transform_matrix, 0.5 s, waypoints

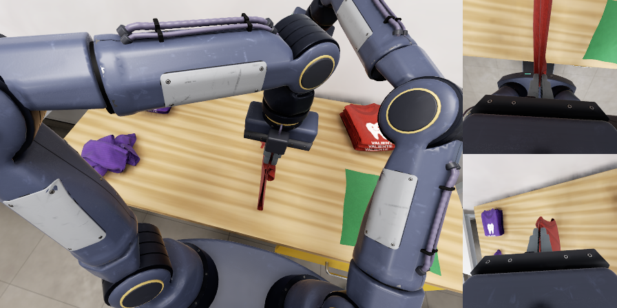R 687 -5 1170, 38 31 -87, -1 -94 -34, 3. L 301 -1 1172, 0 0 -100, -1 -100 0, 4. Base. Head 14 56. Camera 42 17 1551, 54 13 -83, 24 -97 0
right matrix: 0.927 -0.013 0.375 0.687 -0.138 -0.941 0.310 -0.005 0.349 -0.339 -0.874 1.170; gripper: 0.003
left matrix: 1.000 -0.009 -0.002 0.301 -0.009 -1.000 0.004 -0.001 -0.002 -0.004 -1.000 1.172; gripper: 0.004
base: 0.000 0.000 0.000
head: 0.242 0.977

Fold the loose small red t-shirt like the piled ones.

right matrix: 0.924 -0.010 0.382 0.687 -0.139 -0.940 0.311 0.001 0.355 -0.341 -0.870 1.164; gripper: 0.000
left matrix: 1.000 -0.009 -0.003 0.300 -0.009 -1.000 0.004 0.004 -0.003 -0.004 -1.000 1.166
